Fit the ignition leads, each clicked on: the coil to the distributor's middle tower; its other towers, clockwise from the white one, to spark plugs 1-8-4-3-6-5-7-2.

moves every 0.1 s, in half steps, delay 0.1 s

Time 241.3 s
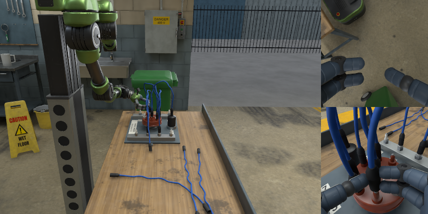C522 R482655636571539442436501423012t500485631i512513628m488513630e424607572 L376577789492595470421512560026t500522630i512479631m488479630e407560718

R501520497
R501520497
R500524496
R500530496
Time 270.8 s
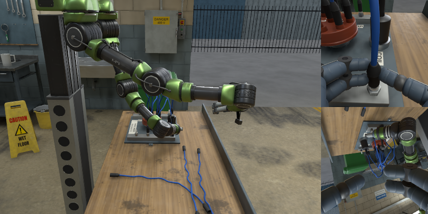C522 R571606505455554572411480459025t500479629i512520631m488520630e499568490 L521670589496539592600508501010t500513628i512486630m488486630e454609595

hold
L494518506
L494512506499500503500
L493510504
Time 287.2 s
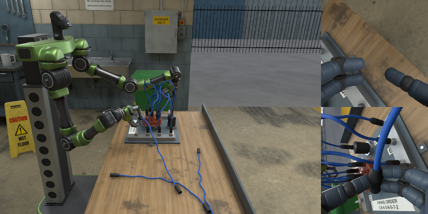C522 R476648577566550556487582444010t500489627i512516629m488514631e372681566 L513661702447584505571541558026t500522630i512479630m488479630e447630685

R470476599511466432500
R482488618492470439500
R492502635468476449500t500514493
R504514632443484462500t500510496i500485490m500483487
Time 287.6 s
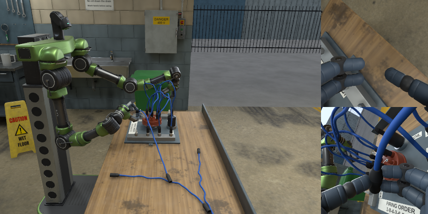C522 R471644596567522570529579447010t500489627i512516629m488514631e364682570 L513661702447584505571541558026t500522630i512479630m488479630e447630685

R513520615430494475500t500511496m500482487
R522516585424508484500t500514493i500483489m500481485
R530508559426520487500t500517490i500482488m500479484
R536488532430532487500t500518489i500483489
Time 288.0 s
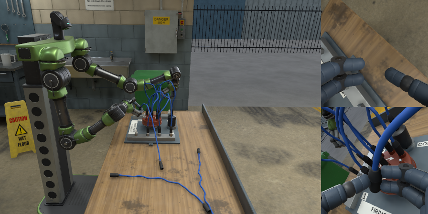C522 R474648615570538560541547422010t500487629i512515628m488514631e368682570 L513661702447584505571541558026t500522630i512479630m488479630e447630685

R538470512437540483500
R540450496445546480500
R540448489455548476500
R547484489469538481500
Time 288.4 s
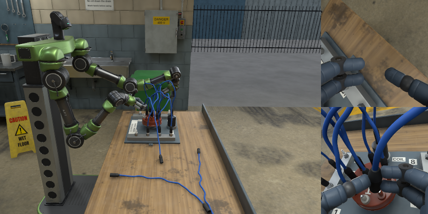C522 R481644617585547526523511403010t500487629i512515628m488514631e377681573 L513661702447584505571541558026t500522630i512479630m488479630e447630685

R552530493485524488500
R546560497494510494500t500516491i500484490m500480485
R532558499t500512494i500487492m500483487
R513538499t500512495
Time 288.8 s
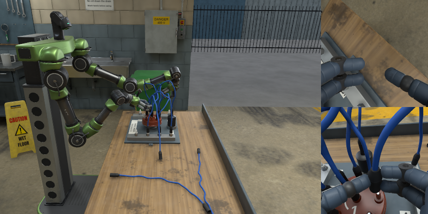C522 R490648615590542509510500400010t500487629i512515628m488514631e379680576 L513661702447584505571541558026t500522630i512479630m488479630e447630685

Rt500511496i500488493m500484488
Rt500511495
Rt500512494
Rt500513492
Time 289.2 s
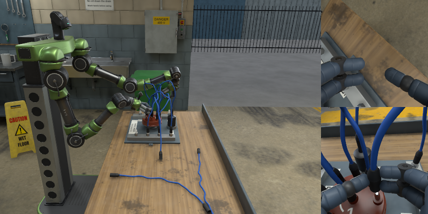C522 R491651615590542509510500400011t500486630i512514628m488514630e376681575 L513661702447584505571541558026t500522630i512479630m488479630e447630685

hold
hold
R499500498
R501500497
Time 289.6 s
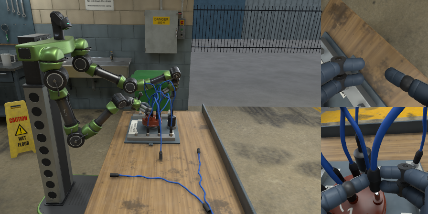C522 R491651615590542509510500400011t500486630i512514628m488514630e376681575 L513661702447584505571541558026t500522630i512479630m488479630e447630685

hold
hold
hold
R494506499497500499500
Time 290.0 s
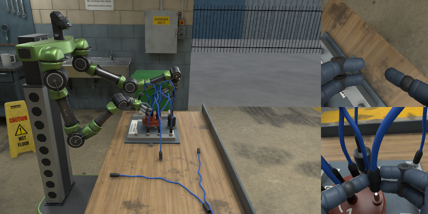C522 R492651615590542509510500400011t500486630i512514628m488514630e377681575 L513661702447584505571541558026t500522630i512479630m488479630e447630685

R494516499494500499500
R494522499492500498500
R496522500
R497520499i500490494
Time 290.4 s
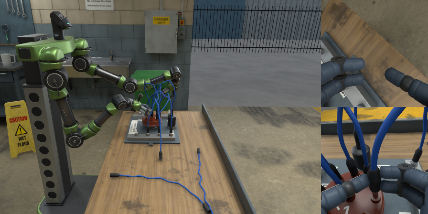C522 R491654615590542508510497401011t500486630i512514628m488514630e375681575 L513661702447584505571541558026t500522630i512479630m488479630e447630685

R498518501
R497518499
R497518499
R497512499
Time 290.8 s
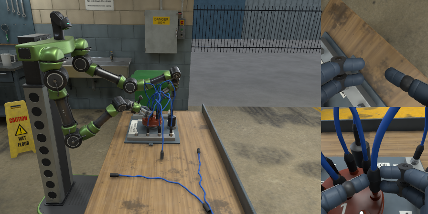C522 R491658615591542507510496401011t500486630i512514628m488514630e373681574 L513661702447584505571541558026t500522630i512479630m488479630e447630685

hold
Rt500515491i500489494m500484488
Rt500517489i500488493m500482486
Rt500519487i500486492m500481485
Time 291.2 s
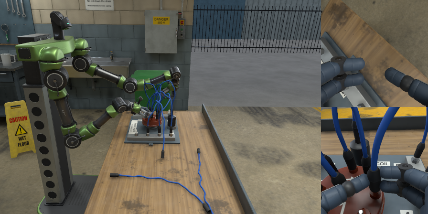C522 R491659615591542507510496401011t500486630i512514628m488514630e372681574 L513661702447584505571541558026t500522630i512479630m488479630e447630685

Rt500520486i500485491m500480484
R497500499
R497508499t500519487
R497516499
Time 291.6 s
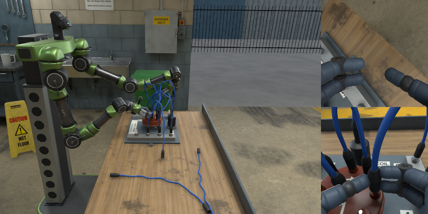C522 R491659615591542507510496401011t500487629i512514628m488514630e372681574 L513661702447584505571541558026t500522630i512479630m488479630e447630685

R499526498
R499534498
R499542498
R499542498
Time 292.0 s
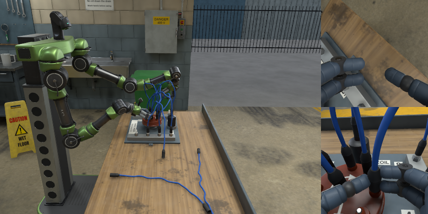C522 R491662615591540508510496401010t500487629i512515628m488514630e370681573 L513661702447584505571541558026t500522630i512479630m488479630e447630685

R499540498t500521482i500486493m500482489
hold
R499528498
R499522498
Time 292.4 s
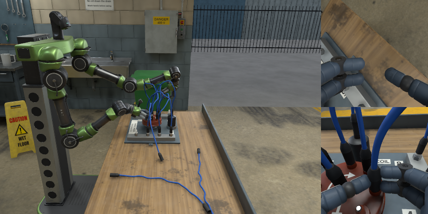C522 R491663615591540507510496401010t500487627i512515628m488514630e369681573 L513661702447584505571541558026t500522630i512479630m488479630e447630685

R498512497
R496504498
R496502498
hold
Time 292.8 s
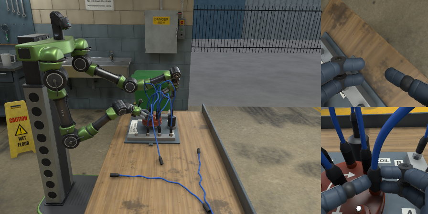C522 R491663615591542507510496401010t500488627i512515628m488514630e370682573 L513661702447584505571541558026t500522630i512479630m488479630e447630685

R496502498500500500500
hold
Rt500520485
Rt500515489i500488494m500486492
Rt500506497i500496499m500495498
Rt500499500i500501500m500501500
Rt500498500i500502500m500502500
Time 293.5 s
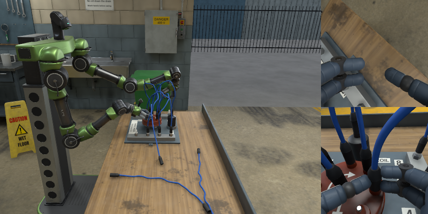C522 R491663615591542507510496401011t500487627i512516629m488514631e370682573 L513661702447584505571541558026t500522630i512479630m488479630e447630685

Rt500497500i500502500m500504500
Rt500496500i500503500m500505500
Rt500494501i500505501m500505500
Rt500493501i500503501m500504500
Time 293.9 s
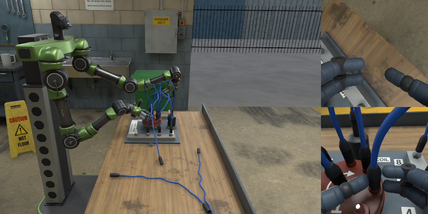C522 R491664615590542507510496401018t500483628i512519629m488518631e369682573 L513661702447584505571541558026t500522630i512479630m488479630e447630685

Rt500495501i500501501
Rt500498501i500500501
R497496499 L497498499
R494480499 L498492501501502494500
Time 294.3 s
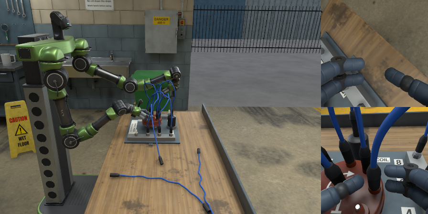C522 R491663615591542507510496401026t500478629i512521630m488521631e369682573 L513661702447584505571541558026t500522630i512479630m488479630e447630685

R486460500 L499484506500502488500
R466432498 L498470508501504478500
R445416499501498502500 L495456510501506468500
R433422506511490514500 L487440506503510460500
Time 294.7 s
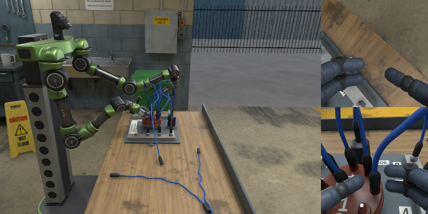C522 R488656615591542507510496401026t500478629i512521630m488521631e371681574 L514658703454588506575535557026t500522630i512479630m488479630e446633685

R436440514522480528500 L478422499506514454500
R449472520536468543500 L468404487510516451500
R464494522543458553500 L461390475515518448500
R471500514548448557500 L452376454517518447500
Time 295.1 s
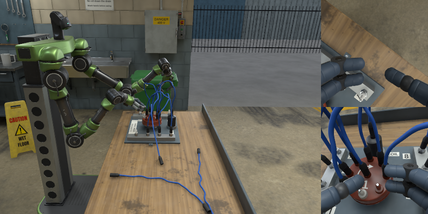C522 R477647618580554525521513403026t500478629i512521630m488521631e376681574 L511645703481597513585510551026t500522630i512479630m488479630e440642684

R468488499551444555500 L446366437519518448500
R459466472552442550500 L446362418521516454500
R454446446551442544500 L450364404519514460500
R450428413549446533500 L454372389518514468500
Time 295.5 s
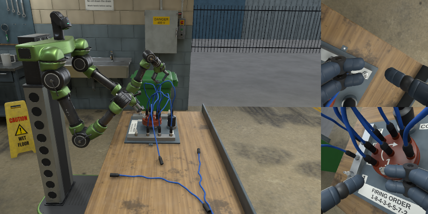C522 R471645618546562564540549423026t500478629i512521630m488521631e388678571 L503622692513596525588478541026t500522630i512479630m488479630e436647677

R450420385545452524500 L458380380515512472500
R450420364539464513500 L454396370511510476500
R453426353530476507500 L449412362509510480500
R454434347519494500500 L442440355505510485500
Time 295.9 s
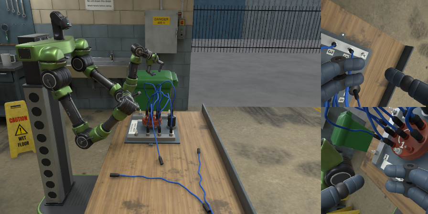C522 R462631599518547587549572451026t500478629i512521630m488521631e397675562 L496602671531590531586459532026t500522630i512479630m488479630e437641659

R458442347510514494500 L439466349502510492500
R468454350496540490500 L440498347498508497500
R479466357488564489500 L440524347498508501500
R488474364478580488500 L443550352499506506500
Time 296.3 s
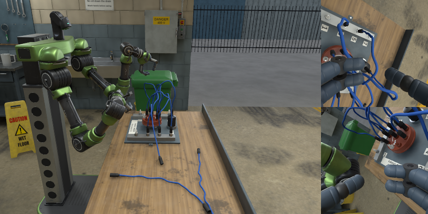C522 R456622572529542586546572449026t500478629i512521630m488521631e397672550 L487597645538588530585454527026t500522630i512479630m488479630e431638639

R491478364475586487500 L446566357500506507500
R487476359473584486500 L448576360501506509500
R480474352470580486500 L451580361501506509500
R470470347468570487500 L450580359501506509500
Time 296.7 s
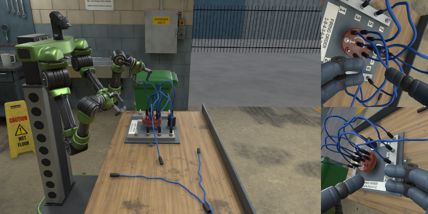C522 R455618547569548554519560422026t500478629i512521630m488521631e389673541 L478608619535589529588458523026t500522630i512479630m488479630e417643627

R460470346468562490500 L451578358501506509500
R451468347467550492500 L451576358501506509500
R443468349466542495500 L453576357500506507500
R441468348466538495500 L451578358500506507500
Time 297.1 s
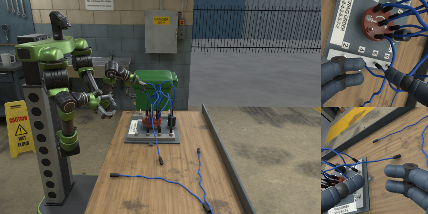C522 R449613519585550517492543410026t500478629i512521630m488521631e383670531 L470622594531590530590462520026t500522630i512479630m488479630e406645620

R440468351466538498500 L450580359500506507500
R440468351465542496500 L446580361498506508500
R440468356465544496500 L442582366498506508500
R445472367466544495500 L435588373498504508500
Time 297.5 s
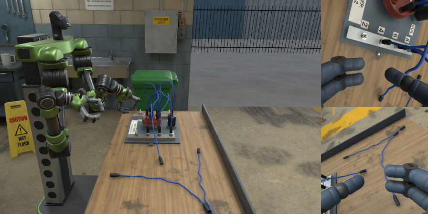C522 R439608492586549486471525408026t500478629i512521630m488521631e377664518 L461636569528591529593466517026t500522630i512479630m488479630e398642613

R451474384469540496500 L429594382499502510500
R462480408475534497500 L422602393
R472486433480526498500 L422608409500500507500
R484490463 L440614441
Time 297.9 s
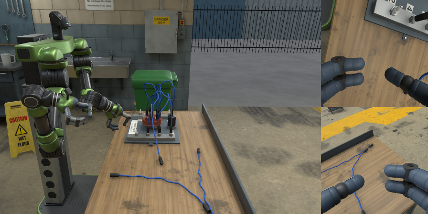C522 R431604471581542460451511413026t500478629i512521630m488521631e372661513 L449653548524593530594471516026t500522630i512479630m488479630e392637606

R492494486 L466612472
L488598496
L498576504
L499542506498500501500
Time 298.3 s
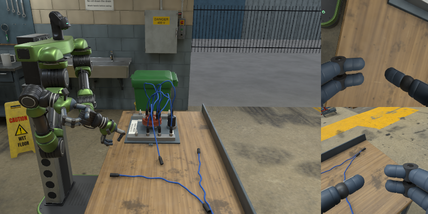C522 R430604467579540455448508415026t500478629i512521630m488521631e371661512 L443672543522593530595472516026t500522630i512479630m488479630e388637605

hold
hold
hold
hold
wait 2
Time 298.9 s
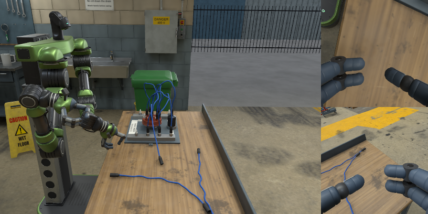C522 R430604467579540455448508415026t500478629i512521630m488521631e371661512 L443676543522593529595473516026t500522630i512479630m488479630e388638606

R498496504 L498498504
R499496506
hold
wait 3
B506497500
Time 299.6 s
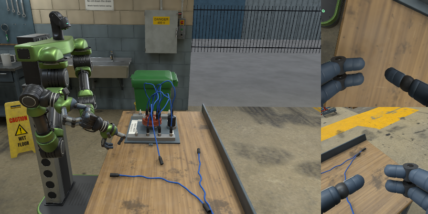C522 R430603468579540455448508415026t500478629i512521630m488521631e371661512 L443676543522593529595473516026t500522630i512479630m488479630e388639606

R497498502 B518493500
B531488500
B542483500
B551479501
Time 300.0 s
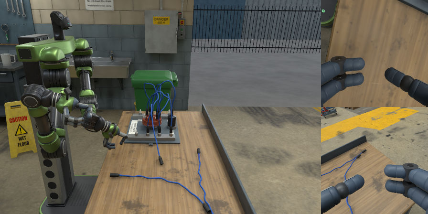C522 R435603466580540455448508415026t500478629i512521630m488521631e377661510 L448675541523593529595472516026t500522630i512479630m488479630e394638603

B557477501
B560477501
B560477500
B557478500
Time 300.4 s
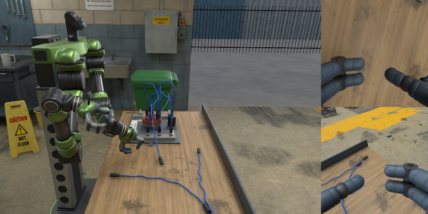C522 R460604455579541455448508415026t500478629i512521630m488521631e400661500 L473676531522593529595473516026t500522630i512479630m488479630e417639594

B550479501
B542483501
B531487500
B519493500
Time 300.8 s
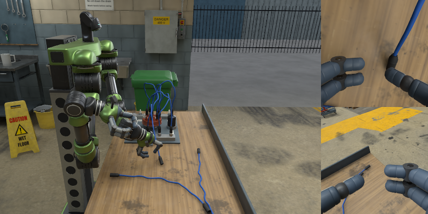C522 R483604447579541455448508415026t500478629i512521630m488521631e422661491 L495676522521593530595473516026t500522630i512479630m488479630e438639585

hold
hold
hold
hold
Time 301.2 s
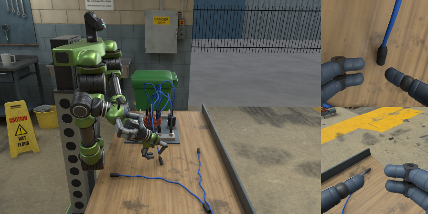C522 R486603445580540455448508415026t500478629i512521630m488521631e427661489 L499676521522593529595473516026t500522630i512479630m488479630e443639583

hold
hold
L499498503
hold
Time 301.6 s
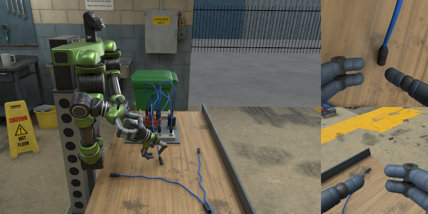C522 R487604445580541455448508415026t500478629i512521630m488521631e427661490 L499676521522593530595473516026t500522630i512479630m488479630e443639583

hold
hold
hold
L509490499495494508500
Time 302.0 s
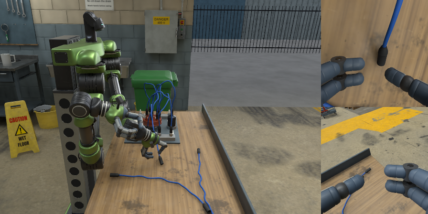C522 R486603445580540455448508415026t500478629i512521630m488521631e427661490 L499676521522593529595473516026t500522630i512479630m488479630e443639583

L518484498492488514500
L529486505491482520500
L532498513494482520500
L523504514495486515500
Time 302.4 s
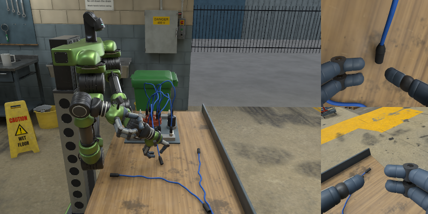C522 R486603445580540455448508415026t500478629i512521630m488521631e427661490 L502674520514595527595479522026t500522630i512479630m488479630e447635582

L511502510
hold
hold
hold
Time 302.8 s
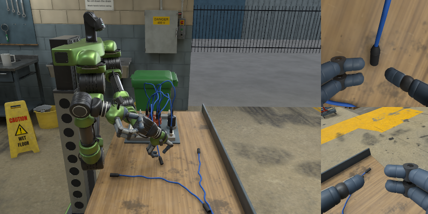C522 R487603445580540455448508415026t500478629i512521630m488521631e427661490 L505675522506596526595486528026t500522630i512479630m488479630e451632582

L497508507503504493500t500502500i500498500m500498500
L499520513504508488500
L499530517506512482500
L498534520507514481500
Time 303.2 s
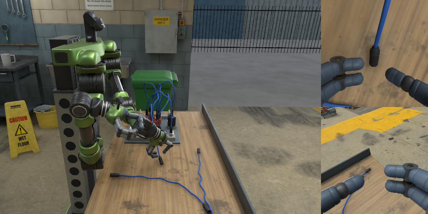C522 R487603445580540455448508415026t500478629i512521630m488521631e427661490 L505676522509596527595483526028t500523630i512478630m488478630e450634582

L500536519507512484500
L501538516505508490500
L504534514
L504530514501502497500
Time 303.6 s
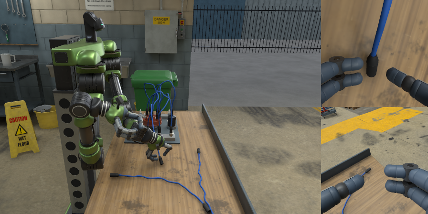C522 R486603445580540455448508415026t500478629i512521630m488521631e427661490 L505683525520593530595474519030t500524630i512477630m488477630e446641586

L504518510
hold
L499500503
hold
